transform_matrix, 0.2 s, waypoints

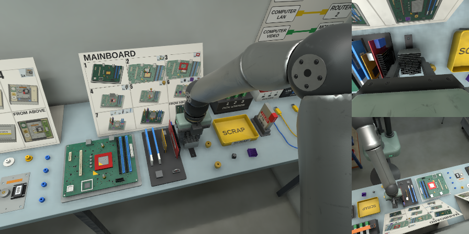R 525 65 30, 0 0 -100, 1 -100 0, 54. Base. Camera 135 258 668, 60 -20 -78, -24 -97 6
matrix: 1.000 0.005 0.001 0.525 0.005 -1.000 0.003 0.065 0.001 -0.003 -1.000 0.030; gripper: 0.054
base: 0.000 0.000 0.000

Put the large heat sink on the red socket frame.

matrix: 1.000 0.005 0.002 0.525 0.005 -1.000 0.003 0.065 0.002 -0.003 -1.000 0.041; gripper: 0.044
